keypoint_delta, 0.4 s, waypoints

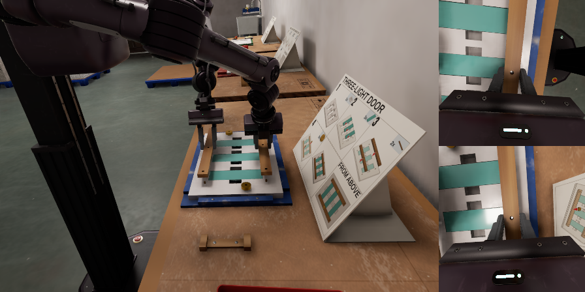R 103 425 796, 3 92 38, 100 0 -8, 30. L -75 424 817, -2 95 -31, -100 0 7, 30. Base. Camera 489, -4 46 88, 100 9 0

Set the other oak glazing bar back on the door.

R500502500514501498487501500 L500502500514499500486499502 B500500500
